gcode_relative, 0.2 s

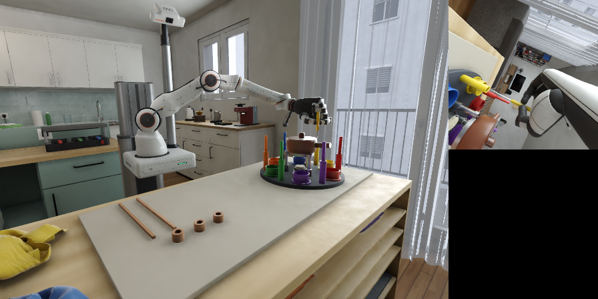R 613 577 219, 69 -67 -28, 69 72 -1, 0, tips 25 52 154, 26 76 157, 9 64 88, -14 60 80, -31 60 72. Base. Camera 1200 -330 315, -81 55 -20, 57 82 -3

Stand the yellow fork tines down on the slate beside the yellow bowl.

G91 G1 X0.3 Y-0.6 Z-1.9 A-0.6 B0.2 C0.0 S0.6
